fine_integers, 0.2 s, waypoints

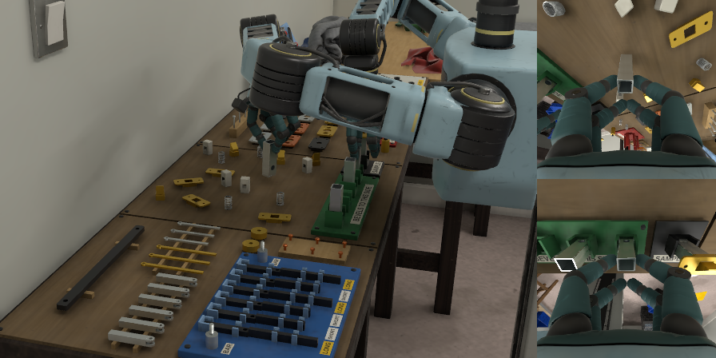R 261 -125 75, -11 0 -99, 1 -100 0, 21, tips 19 -19 131, 19 19 131, -19 8 128, -19 -7 128. L 436 -107 83, -10 -20 -97, 88 -48 1, 13, tips 19 13 131, 19 -16 131, -19 -5 127, -19 7 128. Base. Camera 90 1297 573, 23 -90 -37, -97 -26 2
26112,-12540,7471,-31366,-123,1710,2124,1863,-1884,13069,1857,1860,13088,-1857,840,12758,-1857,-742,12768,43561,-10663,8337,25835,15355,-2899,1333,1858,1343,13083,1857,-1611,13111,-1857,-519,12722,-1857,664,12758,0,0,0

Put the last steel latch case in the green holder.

26282,-12553,9221,-31420,-257,1622,3217,1863,-2466,13073,1857,2460,13088,-1857,1940,12958,-1857,-1942,12968,38848,-7545,10579,24534,17165,-2748,17,1858,98,12603,1857,370,12304,-1857,255,12349,-1857,-52,12337,2,-1,-1
